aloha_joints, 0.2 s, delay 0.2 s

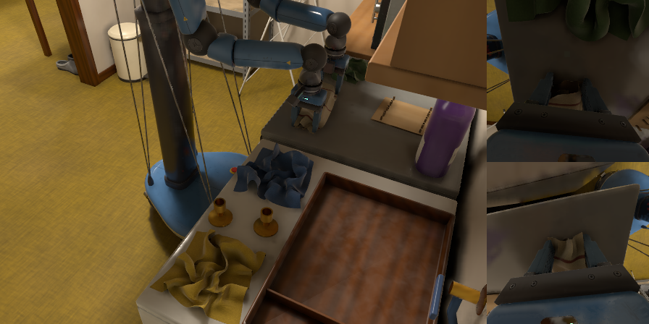R joints -12 8 85 0 -93 -77, 478 -128 864, 0 0 -100, -100 1 0, 56. L joints -15 9 84 0 -93 -76, 477 111 864, 0 0 -100, 100 -1 0, 55. Torso joints 796. Base. Camera 757 -1108 1610, -33 66 -67, 89 45 0
[-0.258, 0.149, 1.474, -0.001, -1.619, -1.326, 0.59, -0.217, 0.140, 1.486, 0.002, -1.621, -1.342, 0.60, 0.796, 0.000, 0.000, 0.000]

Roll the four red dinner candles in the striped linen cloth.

[-0.260, 0.154, 1.464, -0.005, -1.622, -1.325, 0.52, -0.217, 0.141, 1.482, 0.002, -1.618, -1.342, 0.52, 0.796, 0.000, 0.000, 0.000]
